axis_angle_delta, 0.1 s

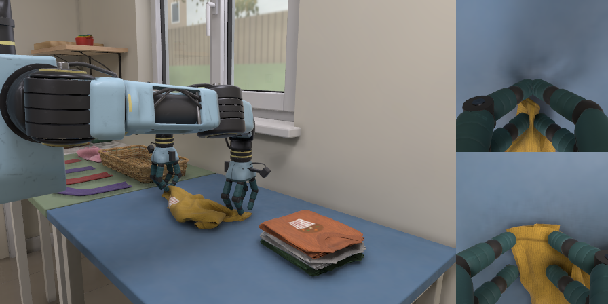R 590 -91 31, 0 0 -100, -99 -14 0, 29, tips 18 -22 131, 19 23 131, -19 22 131, -19 -22 131. L 540 198 35, 0 0 -100, 100 -1 0, 0, tips 19 5 131, 19 -4 132, -19 -8 130, -19 9 130. Base. Camera -124 -758 392, 69 69 -21, 71 -70 1

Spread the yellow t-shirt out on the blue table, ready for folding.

right position: -0.2 0.1 -0.9; rotation: -0.01 0.02 1.00 4.2; thumb: 0.0 0.0 0.0; index: 0.0 -0.1 -0.1; middle: 0.0 0.0 -0.1; ring: 0.0 0.0 -0.1
left rotation: 0.97 0.09 -0.21 0.1; thumb: 0.0 -2.3 -1.4; index: 0.0 3.5 -2.5; middle: 0.0 2.9 -1.9; ring: 0.0 -2.9 -1.9
base: 0.0 0.0 0.0
